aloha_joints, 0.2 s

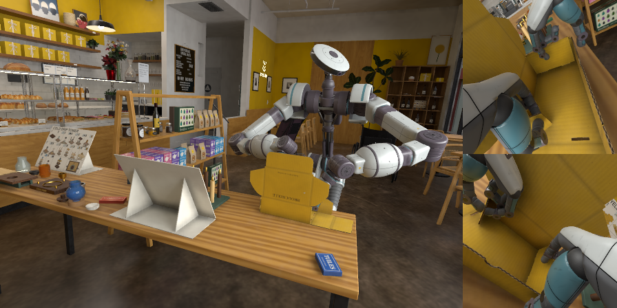R joints 65 37 -62 118 17 -90 58, 648 -89 69, 1 -15 -99, 100 5 1, 55, tips 21 6 153, 21 107 154, 9 54 93. L joints 86 45 -82 95 82 -45 -20, 711 97 38, -1 0 -100, -43 90 0, 0, tips 25 -48 132, 28 -67 133, 9 -56 76. Torso joints 473. Base. Camera 1881 376 530, -84 -49 -21, -51 86 4
[1.493, 0.784, -1.429, 1.661, 1.424, -0.780, -0.342, 0.00, 0.025, -0.048, 0.132, 0.028, -0.067, 0.133, 0.009, -0.056, 0.076, 1.126, 0.647, -1.080, 2.055, 0.299, -1.575, 1.009, 0.46, 0.021, 0.006, 0.153, 0.021, 0.107, 0.154, 0.009, 0.054, 0.093, 0.473, 0.000, 0.000, 0.000]

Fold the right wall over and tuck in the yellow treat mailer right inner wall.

[1.480, 0.777, -1.433, 1.641, 1.437, -0.772, -0.363, 0.00, 0.026, -0.062, 0.125, 0.030, -0.056, 0.127, 0.009, -0.055, 0.080, 1.091, 0.679, -1.036, 2.068, 0.329, -1.485, 1.034, 0.46, 0.021, 0.006, 0.153, 0.019, 0.109, 0.154, 0.009, 0.054, 0.093, 0.472, 0.000, 0.000, 0.000]
